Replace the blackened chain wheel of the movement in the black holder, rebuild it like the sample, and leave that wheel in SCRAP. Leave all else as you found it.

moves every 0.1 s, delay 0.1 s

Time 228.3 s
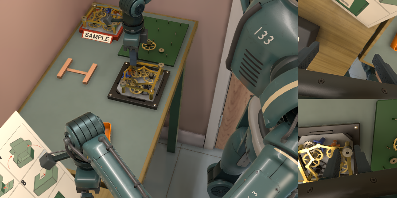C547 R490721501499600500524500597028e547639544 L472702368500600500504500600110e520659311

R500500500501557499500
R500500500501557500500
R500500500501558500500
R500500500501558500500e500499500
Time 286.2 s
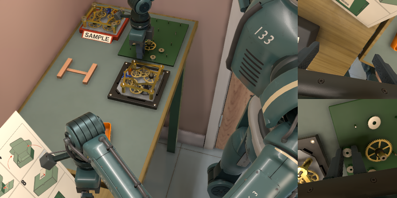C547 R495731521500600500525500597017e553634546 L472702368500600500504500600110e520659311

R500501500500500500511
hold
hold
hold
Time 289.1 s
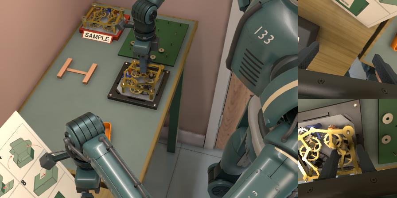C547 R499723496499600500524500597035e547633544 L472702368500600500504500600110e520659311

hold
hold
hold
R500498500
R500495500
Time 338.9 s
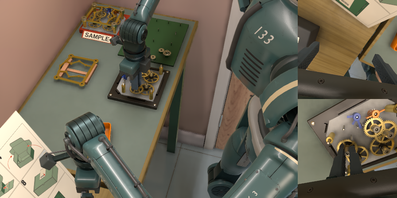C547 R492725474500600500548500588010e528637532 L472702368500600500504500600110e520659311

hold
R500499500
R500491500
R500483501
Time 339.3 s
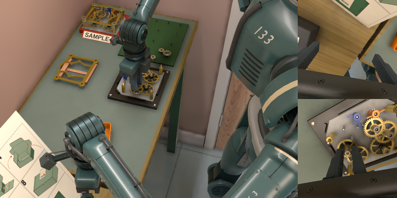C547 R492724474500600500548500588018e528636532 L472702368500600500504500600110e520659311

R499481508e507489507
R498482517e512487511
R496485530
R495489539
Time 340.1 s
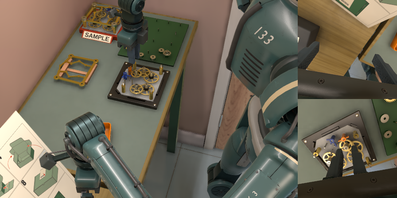C547 R490713497500600499548501588018e544630543 L472702368500600500504500600110e520659311

R494503546e517496508
R494506545
R494509542
R495512538500500500500
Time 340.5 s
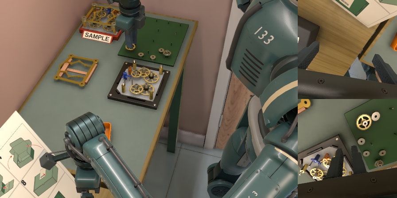C547 R487714517500600500548500588018e551630546 L472702368500600500504500600110e520659311

R496515527
R498515516
R499510507
hold
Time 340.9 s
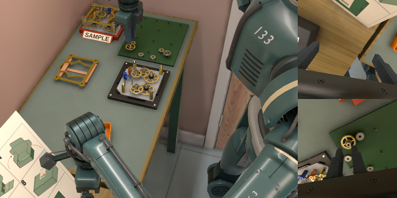C547 R486720529500600500548500588018e552631546 L472702368500600500504500600110e520659311

hold
hold
R499507500
R499514500
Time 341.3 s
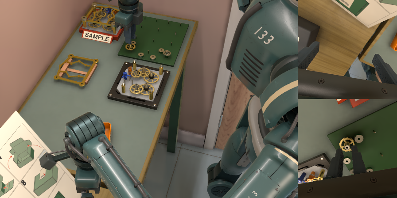C547 R486722530500600500548500588018e551632546 L472702368500600500504500600110e520659311

R500514500
R501510500
R500506500
R500503500
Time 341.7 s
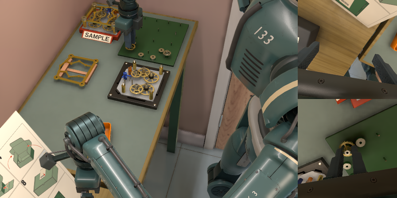C547 R486727530500600500547500588018e550634545 L472702368500600500504500600110e520659311

R500501500
R500500500500500500482
hold
hold
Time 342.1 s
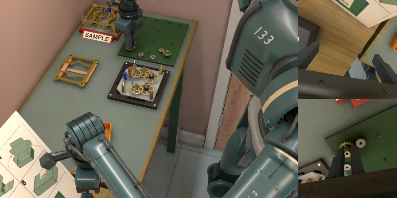C547 R486727530500600500547500588010e550634545 L472702368500600500504500600110e520659311

hold
hold
R500497500
R500494500
R500489500
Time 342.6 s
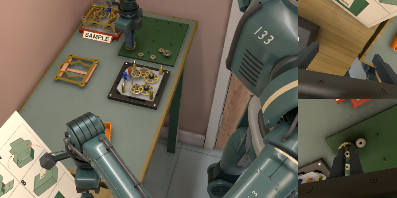C547 R486726530500600500547500588010e550633545 L472702368500600500504500600110e520659311

R500485499
R500478496
R501473489
R502472474e501491501
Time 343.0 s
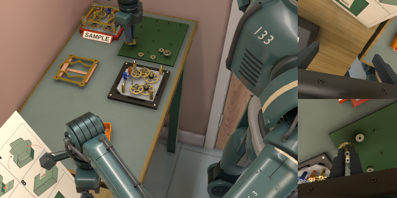C547 R486717528500600500548500588010e553631546 L472702368500600500504500600110e520659311

R503475461e495490499
R503482452
R504490449
R504497448
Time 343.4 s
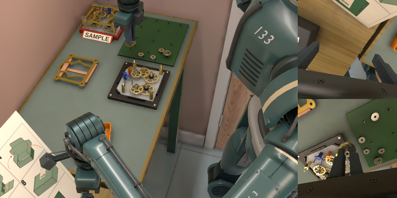C547 R487709508500600500548500588010e548628545 L472702368500600500504500600110e520659311

R504501448500500500500
R504505450
R503509455e470501482
R502513467500500500500e476504484
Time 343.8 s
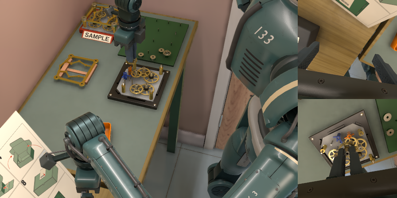C547 R488710489500600500548500588010e540630541 L472702368500600500504500600110e520659311

R501513479e484507488
R501511490e492505494
R500507497
R500503500
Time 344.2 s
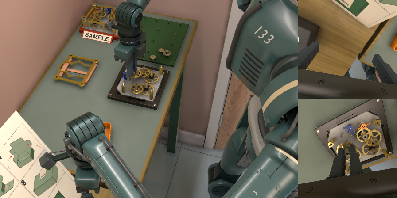C547 R488716480500600500548500588010e532631536 L472703368500600500504500600110e520658311

hold
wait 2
R500503501
R500507501
R500508500
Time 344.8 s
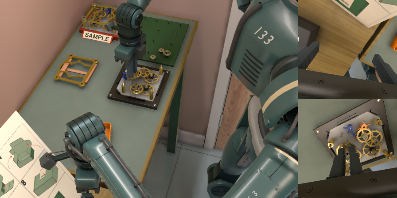C547 R488717481499600500548500588010e532632535 L472702368500600500504500600110e520659311

R500507500
R500507500
R500507500
R500505500
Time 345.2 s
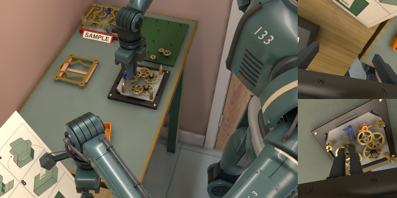C547 R488720481499600500548500588010e531633535 L472702368500600500504500600110e520659311

hold
hold
hold
R500503500
R500507500
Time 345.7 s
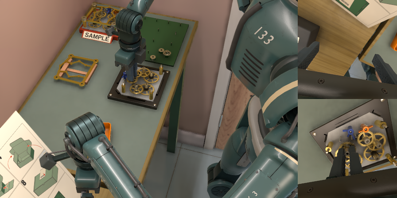C547 R488721481499600500548500588010e531634535 L472702368500600500504500600110e520659311

R500508500
R500508500
R500505500
R500503500500500500510
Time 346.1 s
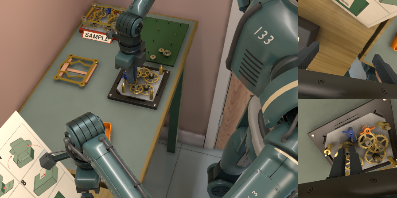C547 R488725481499600500548500588010e530635534 L472702368500600500504500600110e520659311

R500501500500500500508
hold
hold
R500499500
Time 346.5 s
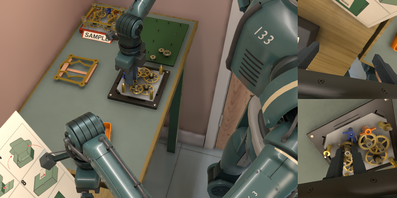C547 R488725481499600500548500588018e530636534 L472702368500600500504500600110e520659311

R500492500
R501483501
R506479507500497500500
R511481515500493500500
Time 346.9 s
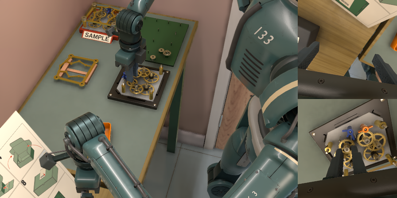C547 R489719482499600500546500589018e533633536 L472702368500600500504500600110e520659311

R519484526500492500500
R527488535499492500500e541489524
R530492540499492500500e549492524
R530496540499492500500
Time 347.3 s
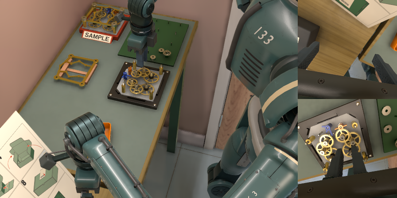C547 R500714496499600500535501594018e550629545 L472702368500600500504500600110e520659311

R530501540500492499500
R530504539500492500500
R528508537500491500500
R525512534500491500500
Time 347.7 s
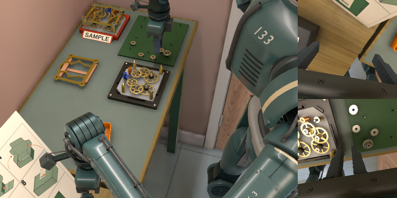C547 R513715513499600500523501597018e572630550 L472702368500600500504500600110e520659311

R518516524500492500500
R510517514500493500500
R504511506
R501503502500498500500
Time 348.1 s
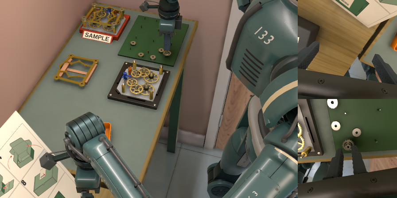C547 R519721520499600500513500599018e578630550 L472702368500600500504500600110e520659311

hold
hold
R500507499
R500512499
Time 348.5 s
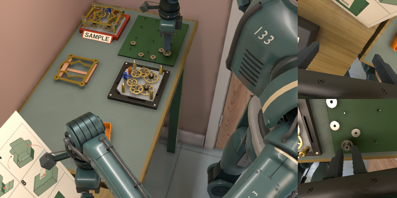C547 R519721520499600500512500599018e579630550 L472702368500600500504500600110e520659311

R500512500
R500509501
R500506500
R500503500
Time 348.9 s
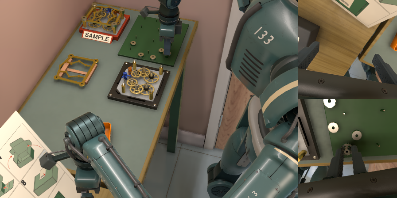C547 R519726520499600500512500599018e575631550 L472702368500600500504500600110e520659311

R500501500
hold
R500500500500501500482
hold
hold
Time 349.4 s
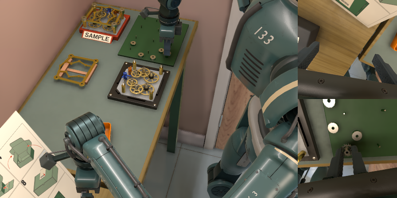C547 R519727520499600500513500599014e575631550 L472702368500600500504500600110e520659311

hold
hold
R500497500
R500494500
R500489500
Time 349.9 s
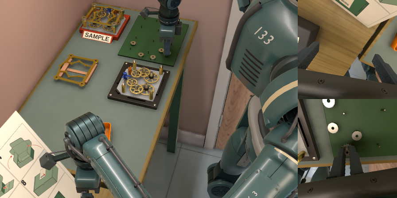C547 R519726520499600500513500599010e576631550 L472702368500600500504500600110e520659311

R499485499500499500500
R497479497
R494476493
R486475484
